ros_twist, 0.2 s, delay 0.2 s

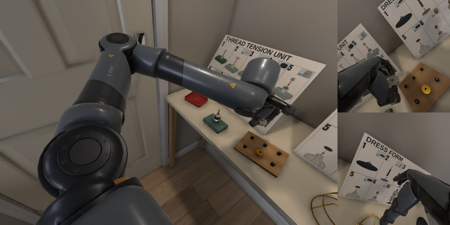R 592 -162 227, 0 0 -100, 88 -48 0, 96, tips 17 -13 122, 29 106 123, 6 107 125, -18 107 121. L 573 118 105, -1 -1 -100, -98 18 0, 14, tips 17 -26 108, 26 -67 108, 6 -45 64, -13 -42 57. Camera 106 63 471, 49 55 -67, 75 -66 0

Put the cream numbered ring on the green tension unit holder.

right_twist: {linear: {x: 0.000, y: -0.001, z: 0.000}, angular: {x: 0.00, y: 0.00, z: 0.00}}
right_gripper: {position: 0.096}
right_thumb: {thumb_x: 0.000, thumb_y: 0.000, thumb_z: 0.000}
right_index: {index_x: 0.000, index_y: 0.000, index_z: 0.000}
right_middle: {middle_x: 0.000, middle_y: 0.000, middle_z: 0.000}
right_ring: {ring_x: 0.000, ring_y: 0.000, ring_z: 0.000}
left_twist: {linear: {x: -0.039, y: 0.217, z: 0.003}, angular: {x: -0.01, y: -0.03, z: 0.19}}
left_gripper: {position: 0.000}
left_thumb: {thumb_x: 0.000, thumb_y: 0.000, thumb_z: 0.000}
left_index: {index_x: 0.000, index_y: 0.000, index_z: 0.000}
left_middle: {middle_x: 0.000, middle_y: 0.000, middle_z: 0.000}
left_ring: {ring_x: 0.000, ring_y: 0.000, ring_z: 0.000}
